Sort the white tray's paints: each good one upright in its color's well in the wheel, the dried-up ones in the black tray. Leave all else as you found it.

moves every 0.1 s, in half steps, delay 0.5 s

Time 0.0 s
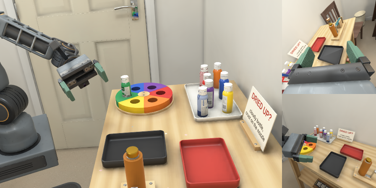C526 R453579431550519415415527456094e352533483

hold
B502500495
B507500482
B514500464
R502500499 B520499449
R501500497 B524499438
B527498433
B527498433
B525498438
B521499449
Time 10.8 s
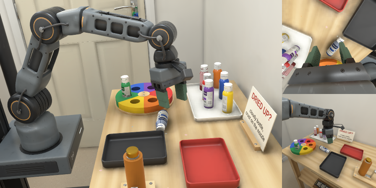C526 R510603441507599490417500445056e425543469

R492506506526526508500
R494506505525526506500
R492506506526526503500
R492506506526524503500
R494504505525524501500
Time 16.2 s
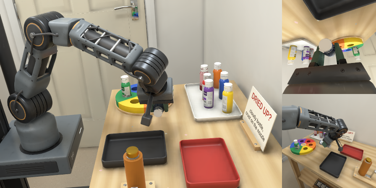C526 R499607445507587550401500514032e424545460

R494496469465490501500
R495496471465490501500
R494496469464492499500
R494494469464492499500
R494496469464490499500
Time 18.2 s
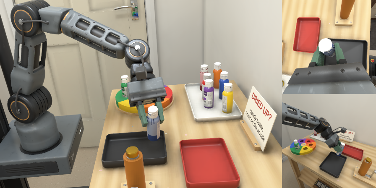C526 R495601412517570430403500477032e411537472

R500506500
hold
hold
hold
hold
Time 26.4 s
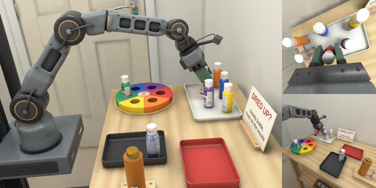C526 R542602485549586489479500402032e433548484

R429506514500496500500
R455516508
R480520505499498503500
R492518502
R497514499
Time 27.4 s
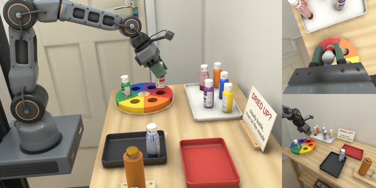C526 R505600492549587493486500401032e400534482

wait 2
R500506500
R498512501
R498522501
R500528500
R502532499
R500528500
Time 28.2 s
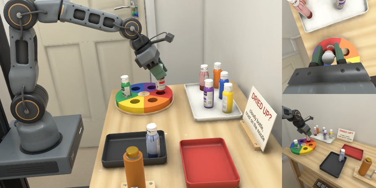C526 R505601492549587493486500401032e400534483

R500516500
hold
hold
hold
R500500500500500500513
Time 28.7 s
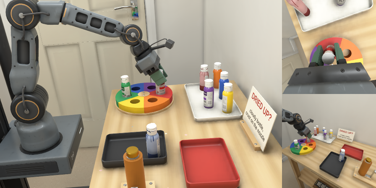C526 R505607492549587493486500401032e402534483

hold
hold
hold
hold
hold
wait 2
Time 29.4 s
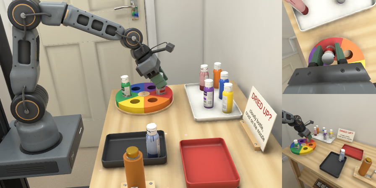C526 R505609492549587493486500401039e403534483

R494480501
R491456500
R497428504
R512420507500498500500
R549444519500496500500
R584480527500496500507
R603504531500496500500
R604506532
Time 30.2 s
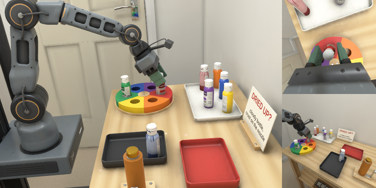C526 R504605492549587493486500401045e401534483

R600508532500496500500
R592510529500496500500
R570508522501496497500
R549506514
R533502509
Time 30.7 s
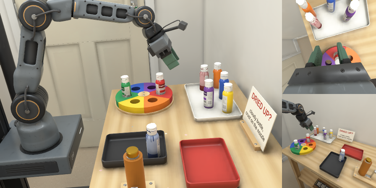C526 R520593497549587494489500401045e413537485

R522502505
R512500503
R505500502
R503500501
hold
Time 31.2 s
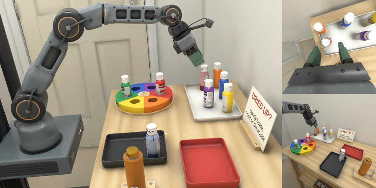C526 R541595504550587496492500400052e433548490

hold
hold
hold
R507516501
R514532502
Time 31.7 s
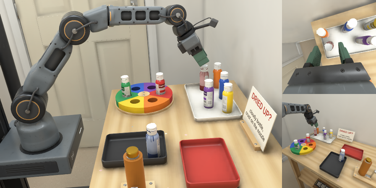C526 R544595505550587496492500400052e436551490

R517546503
R512548501
R505546502
R502536499500500500477
R500524500
R500516500
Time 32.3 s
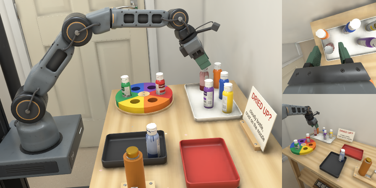C526 R546600505550587496492500400052e438552491

R500508500
hold
hold
hold
R500502500500500500496
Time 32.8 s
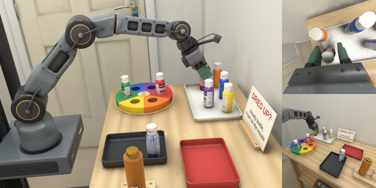C526 R548610506550587496492500400042e440554491

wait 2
R495482498
R488462494500502500500
R474442477500506500500
R458440458500510500500
R446452437500514500500
R439474423500518500500
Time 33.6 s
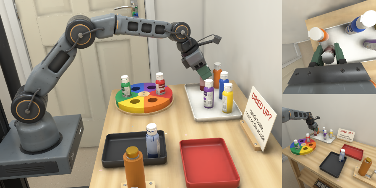C526 R547610506550587496492500400032e440554491

R438492417501518502500
R437496415499518503500
R437498415498520501500
R439500414500520500500
R437500415500518500500
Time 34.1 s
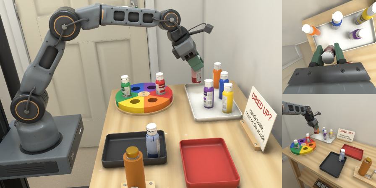C526 R537597495550586492483500401032e431546487

R437500415498518501500
R437498415498520501500
R439498414501520502500
R439500414501520502500
R437500415498520501500
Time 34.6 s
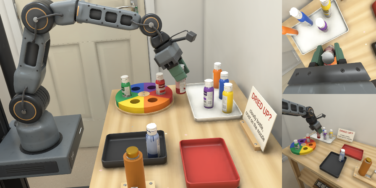C526 R520596472548586484466501406032e415537481

R438498417498518501500
R437498415500518500500
R439500414500520500500
R439500414498520501500
R442504419498518501500
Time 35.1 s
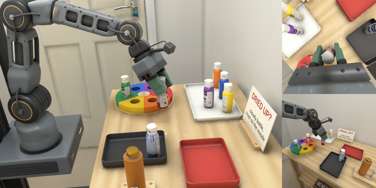C526 R503596448543587475450501414032e401534478

R448510427500514500500
R461516446500510500500
R475518466498506501500
R487518482498504501500
R497516493
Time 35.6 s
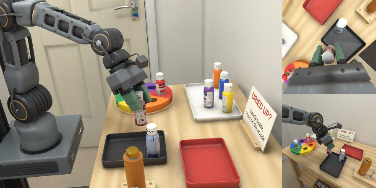C526 R486596425539587468435501424032e393533478

R501512497
R500508500
hold
hold
hold
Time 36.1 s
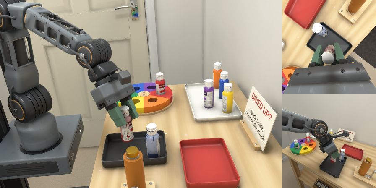C526 R478601415536586465430500429032e392533477

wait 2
R500510500
R499522498
R499530498
R499530498
R500524500
R500516500
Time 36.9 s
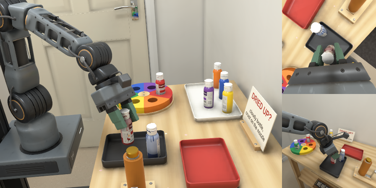C526 R478602415536586465430500429032e393533477

R500508500
hold
hold
R500500500500500500513
hold
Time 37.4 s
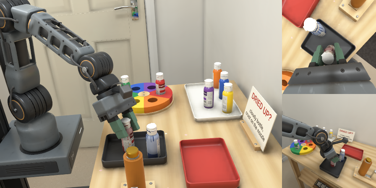C526 R478609414536586465430500429032e395533475

hold
hold
hold
hold
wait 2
R495480504
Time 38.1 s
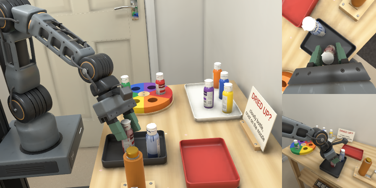C526 R478610414536586465430500429044e395533475

R493456508
R490430516500496500500
R493414523501490502507
R516420539500486500500
R544444554500484500500
R567474561501484502500
R579498564501484502500
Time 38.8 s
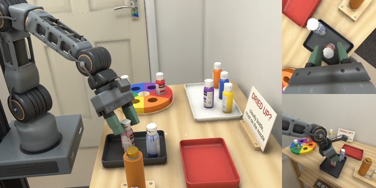C526 R477604416536586465430500428045e393533477

R586510565502484499500
R586512565501484497500
R586510565499484498500
R587510567500484500500
R585510566502484499500
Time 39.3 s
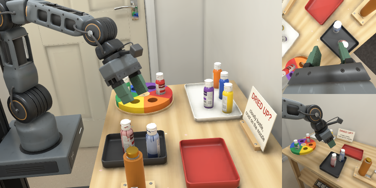C526 R487589428540587470440500420052e390532479

R586512565502484499500
R586512565500484500500
R586510565499484498500
R583510562501484497500
R573510556502486499500
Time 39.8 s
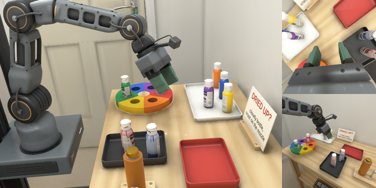C526 R510592446544587476453500412052e405534476

R558508543500490500500
R541504531499494498500
R526502518
R517502512502498499500
R510502506
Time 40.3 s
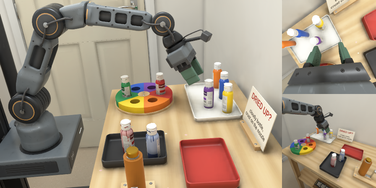C526 R533594464547587483466500406052e423541478

R506500504
R504500503
hold
hold
hold
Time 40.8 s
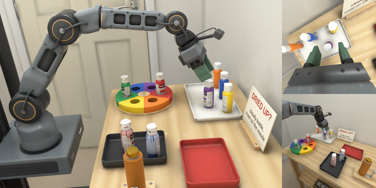C526 R541596470547587485470500405052e433547479

hold
R506514499
R513530498
R513546500
R509550500
R504548500
R502536499500500500477
